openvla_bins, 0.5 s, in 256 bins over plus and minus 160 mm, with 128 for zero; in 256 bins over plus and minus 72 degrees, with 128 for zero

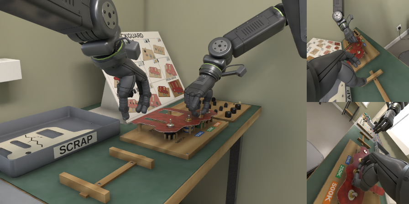R 128 41 772, -5 97 24, -71 14 -69, 4, tips 14 27 90, 16 51 91, 5 36 59, -8 34 52, -18 33 47. L -39 18 556, -1 97 26, -52 22 -82, 40, tips 13 -13 104, 20 -66 105, 6 -65 105, -8 -34 56, -18 -33 50. Base. Camera 273, 1 -96 -26

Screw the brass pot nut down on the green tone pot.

127 127 126 129 76 113 21 127 124 129 127 132 129 128 128 129 128 128 130 128 128 129 128 128 128 128 128 128 125 128 128 128 128 128 128 128 128 128 128 128 128 128 128 128 128 128 128
